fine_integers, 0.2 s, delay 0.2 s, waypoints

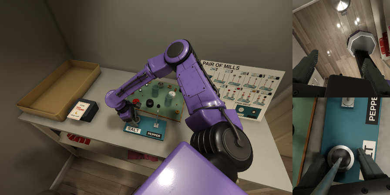R 428 -269 41, -27 -31 -91, -75 66 0, 65. L 364 434 458, 0 0 -100, 0 -100 0, 94. Base. Head -43 50. Camera 107 -53 682, 47 -45 -76, -69 -73 0
42752,-26929,4059,11343,-25049,2417,6526,36376,43390,45782,-31415,4,0,9400,0,0,0,-7553,8640

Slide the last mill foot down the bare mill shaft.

42748,-27062,7088,11289,-25158,2364,6526,36372,43396,45767,-31416,3,-4,9400,-8,0,-3,-7513,8635
